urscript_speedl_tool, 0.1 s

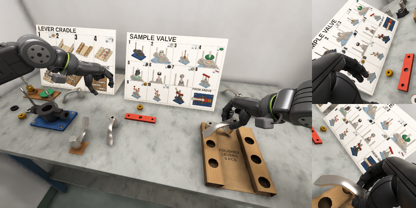R 219 333 272, -13 99 4, -24 -7 97, 16, tips 13 24 104, 20 52 105, 6 53 105, -9 35 48, -18 35 44. L -186 306 403, 11 99 9, -77 14 -62, 44, tips 13 -11 105, 20 -67 105, 6 -67 105, -8 -33 55, -18 -33 50. Base. Camera 1348, 0 69 72, 100 0 0

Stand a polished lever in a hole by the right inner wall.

speedl(in_tool([-0.157, -0.008, -0.014, -0.07, -0.05, 0.72]), a=5) # right
rq_move(252) # right
set_thumb([0.000, 0.000, 0.000]) # right
set_index([0.000, 0.000, 0.000]) # right
set_middle([0.000, 0.000, 0.000]) # right
set_ring([0.000, 0.000, 0.000]) # right
set_little([0.000, 0.000, 0.000]) # right
speedl(in_tool([0.000, 0.000, 0.000, 0.00, 0.00, 0.00]), a=5) # left
rq_move(116) # left
set_thumb([0.000, 0.000, 0.000]) # left
set_index([0.000, 0.000, 0.000]) # left
set_middle([0.000, 0.000, 0.000]) # left
set_ring([0.000, 0.000, 0.000]) # left
set_little([0.000, 0.000, 0.000]) # left
set_base([0.000, 0.000, 0.00])
